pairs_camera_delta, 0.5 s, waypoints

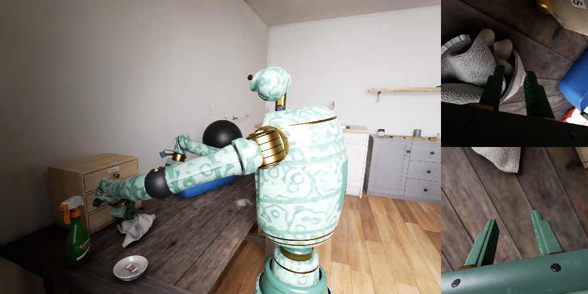R -236 182 1156, -26 96 -7, -75 -16 64, 43. L -376 281 1031, 12 61 78, 12 -79 60, 27. Base. Camera 539, 0 -98 -19

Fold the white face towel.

R: position x=-1 y=-1 z=-1 rotation rx=+0.1 ry=+0.4 rz=-0.3 | L: position x=+5 y=+21 z=+24 rotation rx=+0.0 ry=+0.0 rz=+0.2 | base forward=+0 left=+0 turn_left=+0.0
